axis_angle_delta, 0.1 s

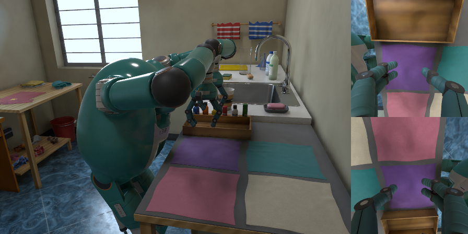R 329 -112 166, -1 0 -100, -100 -3 1, 50, tips 0 -35 146, 12 33 146, -12 32 146. L 326 71 166, 1 2 -100, 100 3 1, 50, tips 0 34 145, 12 -33 147, -12 -33 147. Base. Camera 515 -1001 524, -29 89 -35, 95 30 -4

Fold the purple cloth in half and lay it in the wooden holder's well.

right position: 0.0 0.0 0.0; rotation: -0.97 0.23 0.02 0.1; thumb: 0.0 0.1 -0.1; index: 0.0 0.0 0.0; middle: 0.0 0.0 0.0
left position: 0.0 0.0 0.0; rotation: -0.95 -0.32 0.04 0.1; gripper: 4.9; thumb: 0.0 0.1 0.1; index: 0.0 0.0 0.0; middle: 0.0 0.0 0.0
base: 0.0 0.0 0.0
